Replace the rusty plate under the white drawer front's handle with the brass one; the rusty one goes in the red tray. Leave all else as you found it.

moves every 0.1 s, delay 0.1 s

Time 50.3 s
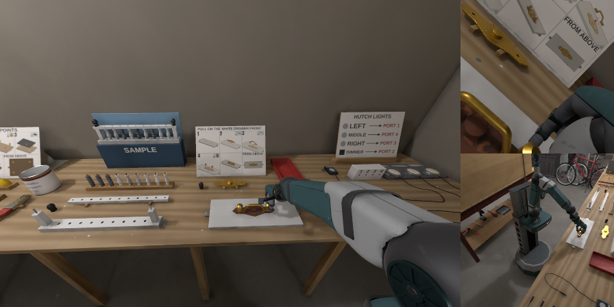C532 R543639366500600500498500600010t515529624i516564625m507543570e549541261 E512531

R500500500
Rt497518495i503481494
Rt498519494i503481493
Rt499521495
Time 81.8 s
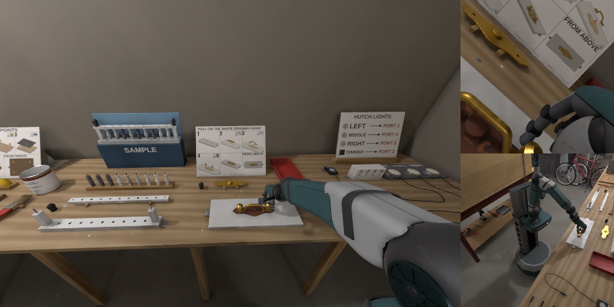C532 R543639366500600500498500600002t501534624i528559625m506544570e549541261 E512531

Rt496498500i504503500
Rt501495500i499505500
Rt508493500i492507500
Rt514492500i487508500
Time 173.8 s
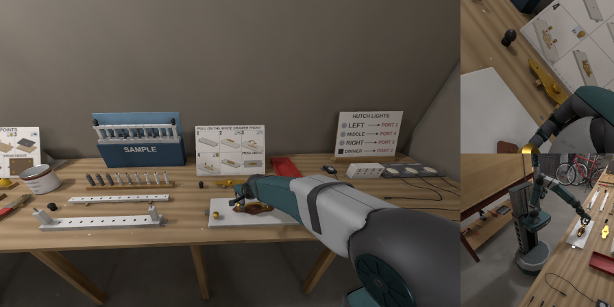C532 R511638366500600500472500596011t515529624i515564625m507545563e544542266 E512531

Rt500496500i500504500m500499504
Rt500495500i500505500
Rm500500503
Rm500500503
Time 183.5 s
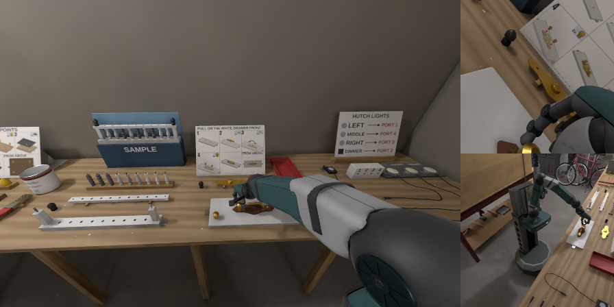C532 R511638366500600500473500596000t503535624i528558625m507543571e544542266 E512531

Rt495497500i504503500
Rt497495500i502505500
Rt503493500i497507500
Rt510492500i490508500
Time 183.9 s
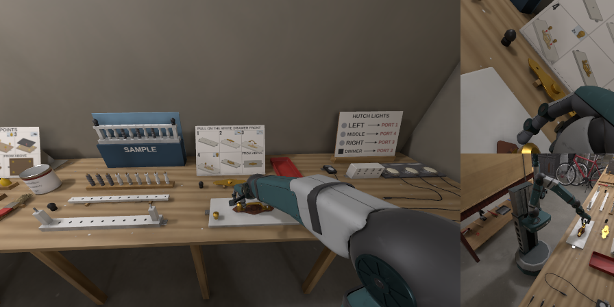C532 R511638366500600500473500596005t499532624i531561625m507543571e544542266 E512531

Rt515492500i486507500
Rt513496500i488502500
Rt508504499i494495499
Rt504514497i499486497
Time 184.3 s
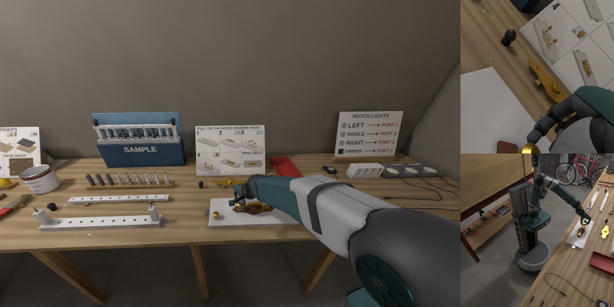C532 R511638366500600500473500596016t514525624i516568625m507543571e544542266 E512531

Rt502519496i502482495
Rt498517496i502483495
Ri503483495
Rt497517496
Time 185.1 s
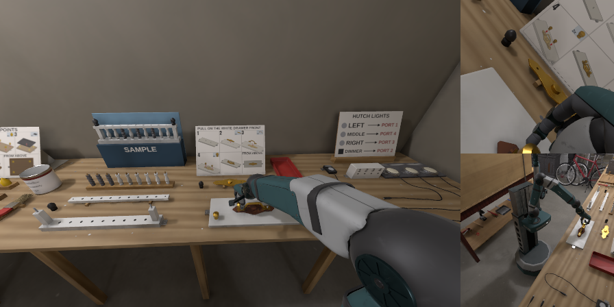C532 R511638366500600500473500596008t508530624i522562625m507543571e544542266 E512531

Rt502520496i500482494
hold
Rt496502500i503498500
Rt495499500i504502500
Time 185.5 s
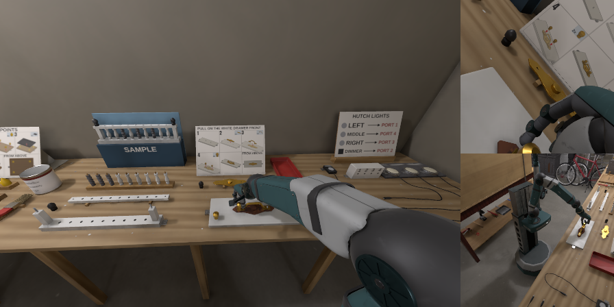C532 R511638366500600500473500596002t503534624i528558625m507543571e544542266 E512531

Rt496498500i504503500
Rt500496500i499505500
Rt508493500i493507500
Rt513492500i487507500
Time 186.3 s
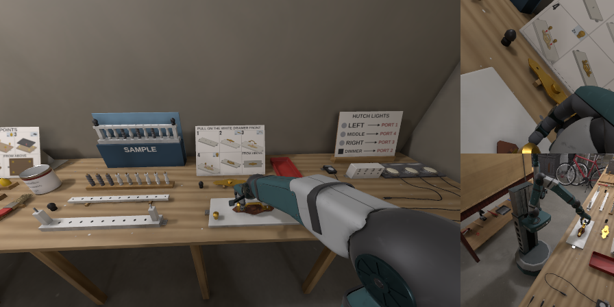C532 R511638366500600500473500596014t514526624i516567624m507543571e544542266 E512531

Rt499517496i503482496
Rt498516496
Rt498517496i503483495
Ri503483494
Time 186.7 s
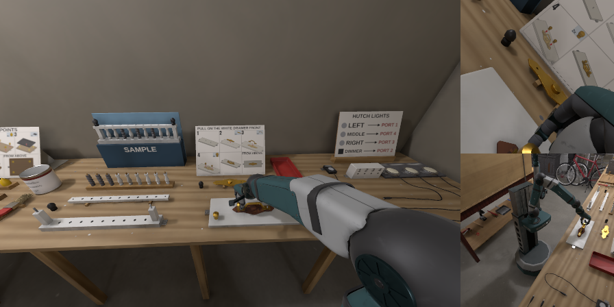C532 R511638367500600500473500596010t513529624i517563625m507543571e544542266 E512531

Rt499519495i504483494
hold
Rt500520496i502482494
Rt502520496i500482494
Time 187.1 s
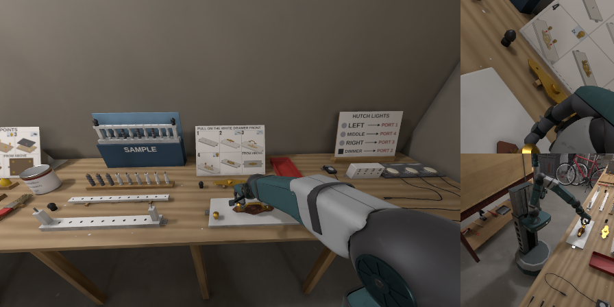C532 R511638366500600500473500596007t507530624i523562625m507543571e544542266 E512531

Rt503520497
Rt496503500i503497500
Rt496500500i504500500
Rt495498500i504502500
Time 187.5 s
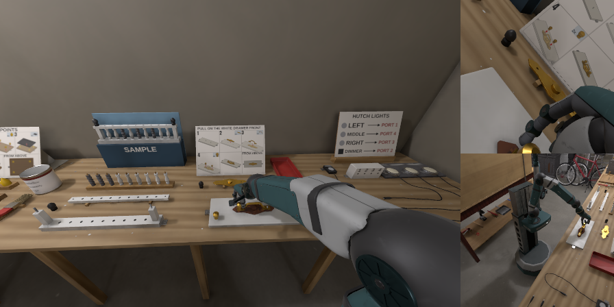C532 R511638366500600500473500596003t501533624i528559625m507543571e544542266 E512531

Rt499497500i502504500
Rt505494500i496507500
Rt512492500i489508500
Rt515493500i486506500
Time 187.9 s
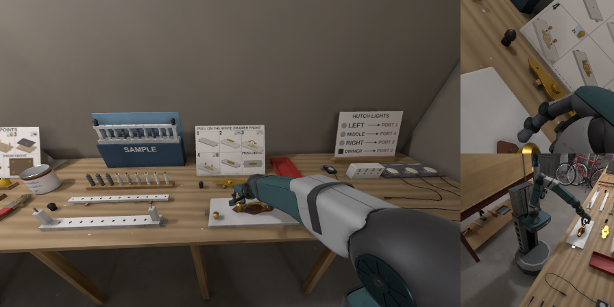C532 R511638366500600500473500596011t504528624i527565625m507543571e544542266 E512531

Rt512498500i489501500
Rt507507499i495493499
Rt503515497i499485497
Rt502518495i502482495
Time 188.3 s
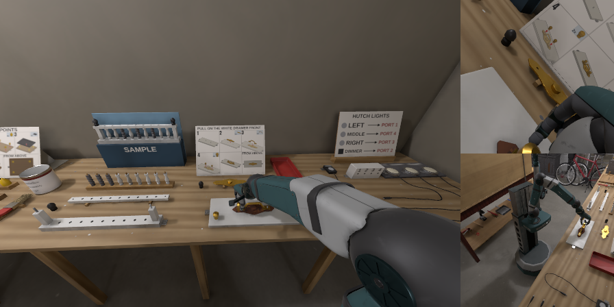C532 R511638366500600500473500596012t515528624i516565625m507543571e544542266 E512531

Rt497517496i502483495
Ri503483495
Rt497517495i503483494
Rt498518495i504483494
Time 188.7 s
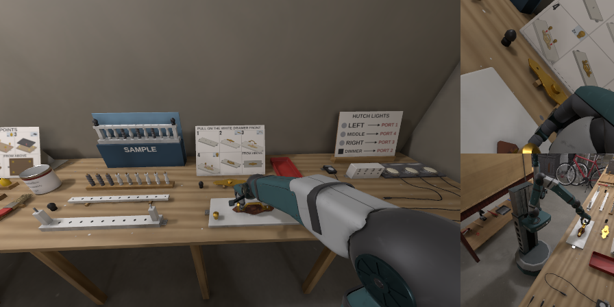C532 R511638366500600500473500596010t513529624i517564625m507543571e544542266 E512531

Rt499519495i504482494
Rt499520495
Rt500520496i501482494
Rt502520496i499482494
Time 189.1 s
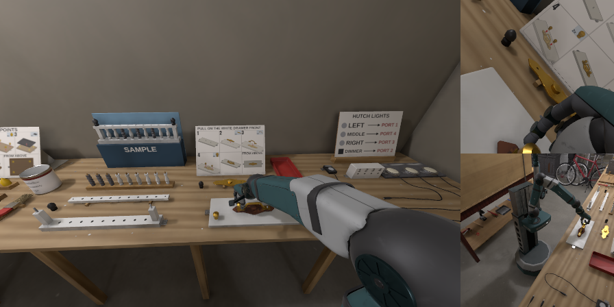C532 R511638366500600500473500596007t507531624i524561625m507543571e544542266 E512531

hold
Rt496502500i504499500
Rt495499500i505502500
Rt496498500i504503500
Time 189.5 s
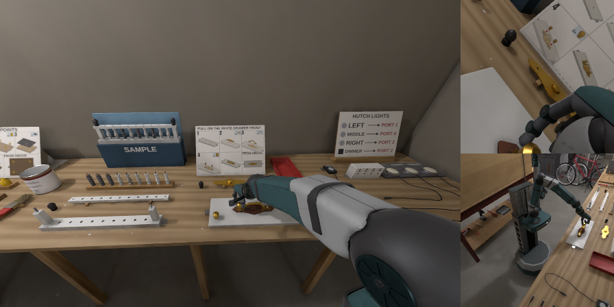C532 R511638366500600500473500596003t502533624i529559625m507543571e544542266 E512531

Rt501495500i498506500
Rt508493500i491507500
Rt514492500i486507500
Rt514496500i488504500
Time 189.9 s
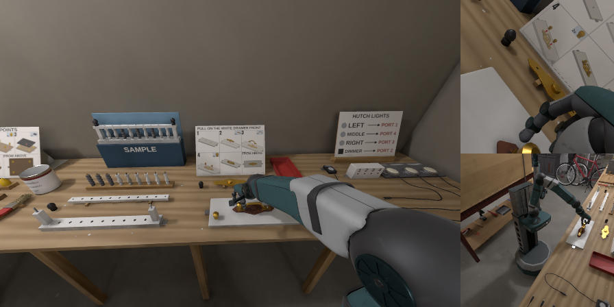C532 R511638366500600500473500596012t504528624i525565625m507543571e544542266 E512531

Rt509503499i493497499
Rt504512497i498488497
Rt502518496i501482496
Rt498517496i502483496
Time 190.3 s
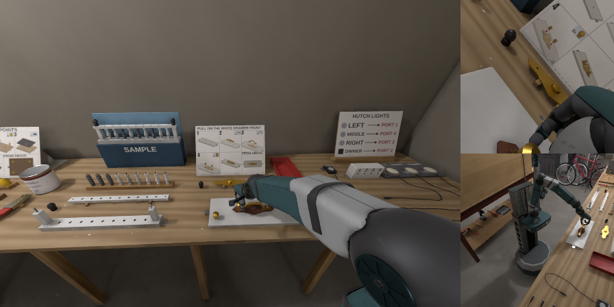C532 R511638366500600500473500596011t515528624i516564624m507543571e544542266 E512531

hold
Rt498517495i504483494
Rt498518495
Rt498519495i504483494
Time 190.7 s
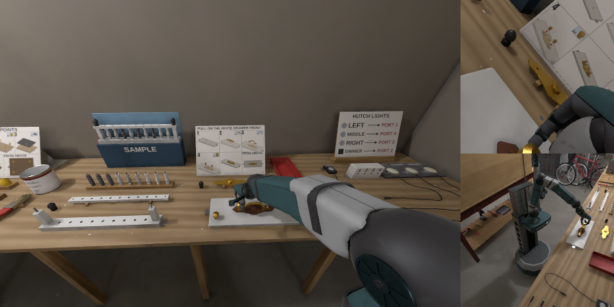C532 R511638366500600500473500596010t512529624i517563625m507543571e544542266 E512531

Rt499520496i503483494
Rt500520496i502482494
Rt502520496i501482494
Rt503520496i498482494
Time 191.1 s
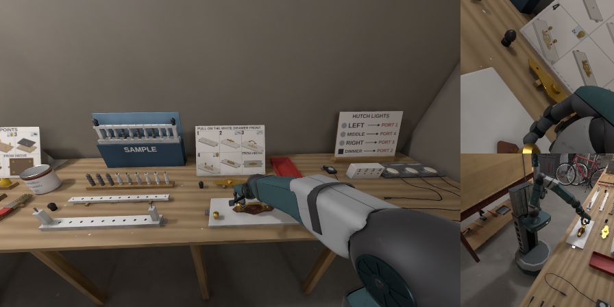C532 R511638366500600500473500596006t506532624i525561625m507543571e544542266 E512531

Rt496503500i503498500
Rt496500500i504501500
Rt495498500i504502500
Rt499496500i501504500
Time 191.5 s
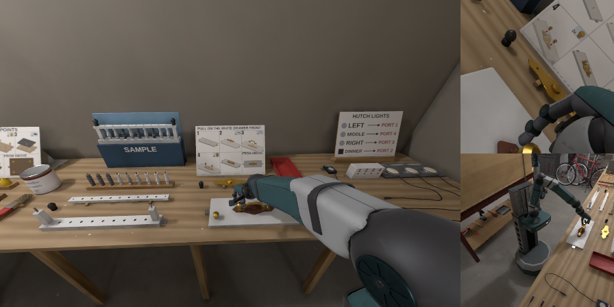C532 R511638366500600500473500596004t499533624i530560625m507543571e544542266 E512531

Rt506493500i495507500
Rt513492500i488508500
Rt515494500i486506500
Rt511499499i490500499
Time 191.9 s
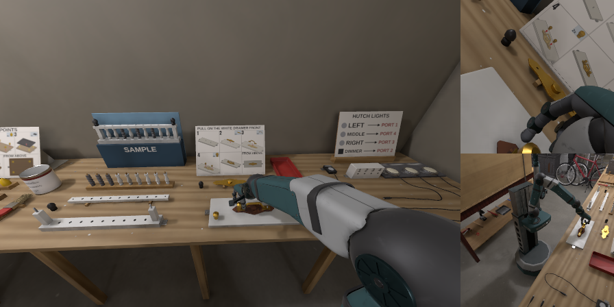C532 R511638366500600500473500596015t510525624i520568625m507543571e544542266 E512531

Rt506509498i496491498
Rt503517496i500483496
Rt502518496i502483496
Rt498516496i503483496
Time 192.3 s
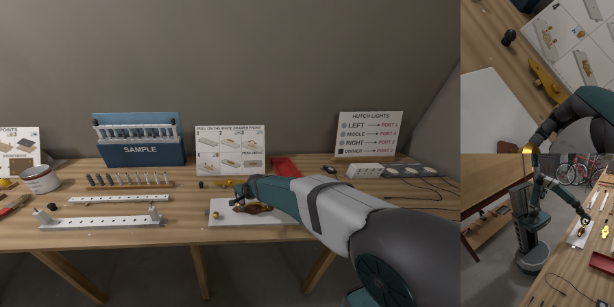C532 R511638366500600500473500596010t515529624i515564624m507543571e544542266 E512531

Rt497516496i503483495
Rt497517495i503483494
Rt498518495i503483494
Rt499519495i504483494
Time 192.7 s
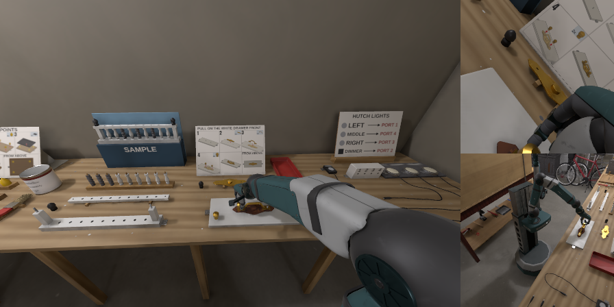C532 R511638367500600500473500596010t512529624i517563625m507543571e544542266 E512531

Rt499520496i503483494
Rt501521496i502482494
Rt502520497
Rt504520496i498483494
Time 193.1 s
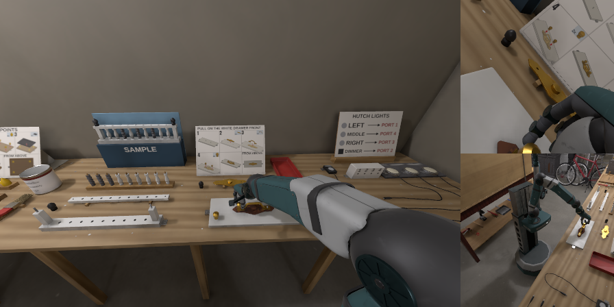C532 R511638366500600500473500596005t505532624i526560625m507543571e544542266 E512531

Rt496501500i503500500
Rt495498500i504502500
Rt497496500i502504500
Rt503494500i497506500
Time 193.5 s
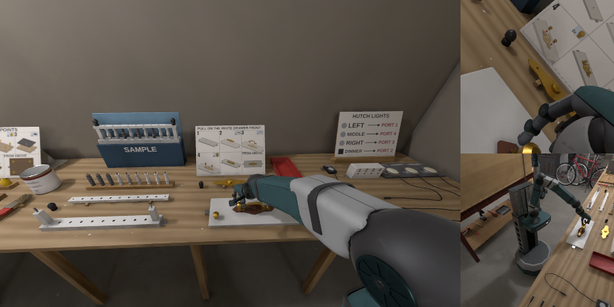C532 R511638366500600500473500596004t499533624i530559625m507543571e544542266 E512531

Rt510492500i490508500
Rt514493500i486507500
Rt512496500i488503500
Rt508504499i494495499
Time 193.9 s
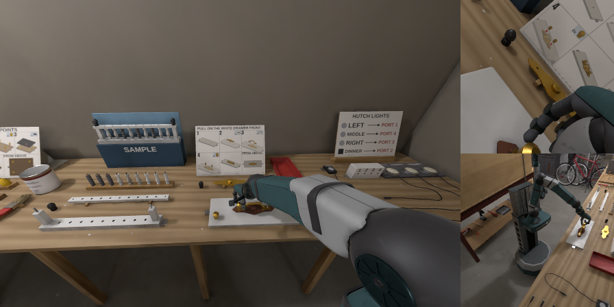C532 R511638366500600500473500596015t510526624i520568625m507543571e544542266 E512531

Rt504514497i499486497
Rt503519496i502482496
Rt498517496i502483496
Ri503484495
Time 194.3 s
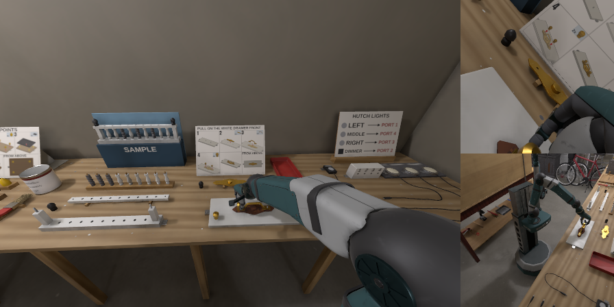C532 R511638366500600500472500596010t515529624i516564625m507543571e544542266 E512531

Rt498517495i504483494
Rt498518495
Rt499519495i504483494
Rt500520496i503483495
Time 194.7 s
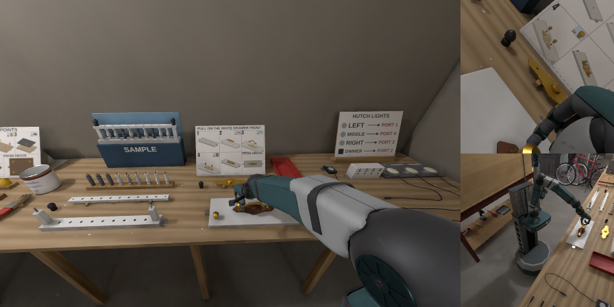C532 R511638367500600500473500596009t510529624i520563625m507543571e544542266 E512531

Rt501520496i502482495
Rt502520496
Rt504520496i497483494
Rt496502500i503499500
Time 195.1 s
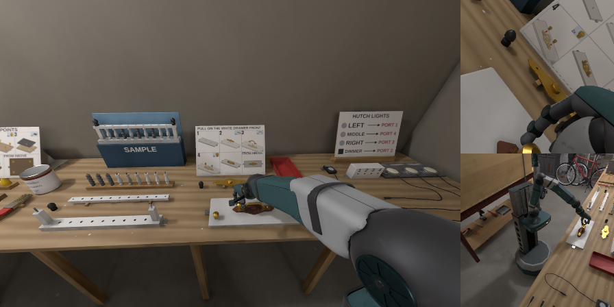C532 R511638366500600500473500596004t504533624i527559625m507543571e544542266 E512531

Rt495500500i505501500
Rt495498500i504502500
Rt500496500i500505500
Rt508493500i493507500
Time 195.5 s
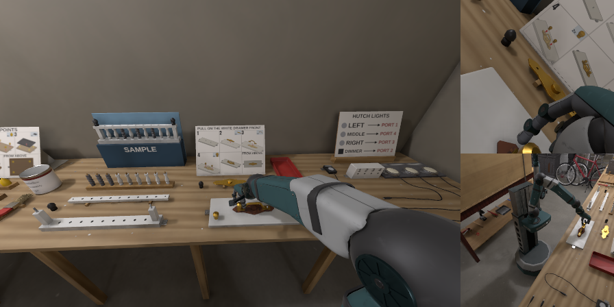C532 R511638366500600500473500596006t498532624i531561625m507543571e544542266 E512531

Rt514492500i487508500
Rt514494500i486505500
Rt509501499i491499499
Rt505510498i497489498
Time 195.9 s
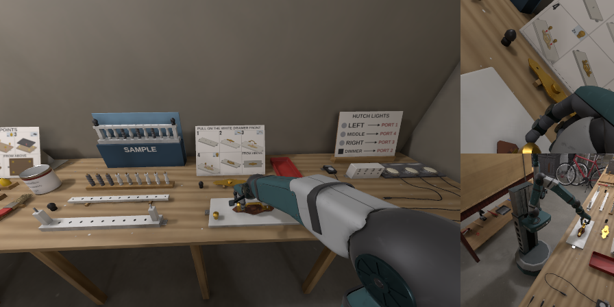C532 R511638366500600500473500596016t512525624i517568625m507543571e544542266 E512531

Rt503518496i501482496
Rt499517496i503482495
hold
Rt498517495
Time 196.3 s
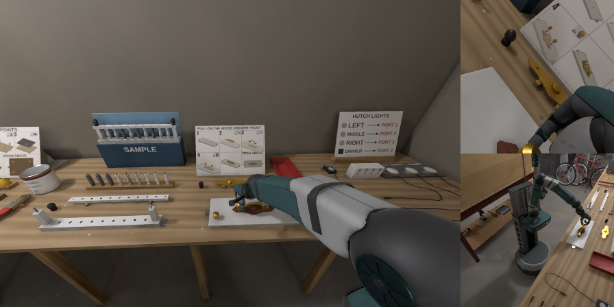C532 R511638366500600500472500596010t514529624i516564625m507543571e544542266 E512531

Ri503483494
Rt498518495i503483494
Rt499519496i504482494
Rt500520496
